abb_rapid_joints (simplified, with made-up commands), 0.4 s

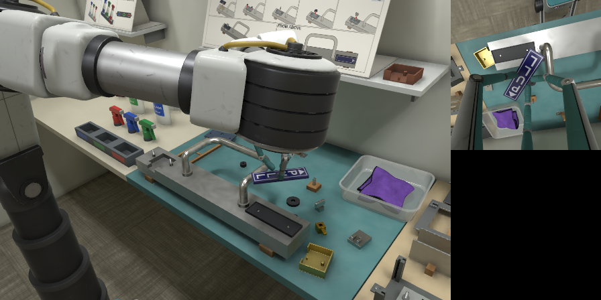R joints 70 74 -84 124 78 -82 4, 452 -359 170, 0 0 -100, 69 73 0, 28, tips 0 -27 198, 11 13 196, -12 12 196. Torso joints 452. Base. Camera -146 -763 672, 61 59 -52, 66 -75 -8
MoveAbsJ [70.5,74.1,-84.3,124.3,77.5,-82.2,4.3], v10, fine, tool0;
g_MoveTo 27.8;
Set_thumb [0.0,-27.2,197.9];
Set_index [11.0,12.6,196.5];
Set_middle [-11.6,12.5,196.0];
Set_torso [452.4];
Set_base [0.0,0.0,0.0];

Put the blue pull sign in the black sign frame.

MoveAbsJ [67.6,80.3,-83.1,129.3,77.0,-80.7,37.2], v100, fine, tool0;
g_MoveTo 13.2;
Set_thumb [0.0,-15.8,195.1];
Set_index [7.3,4.0,194.1];
Set_middle [-8.3,4.8,194.0];
Set_base [0.0,0.1,0.0];
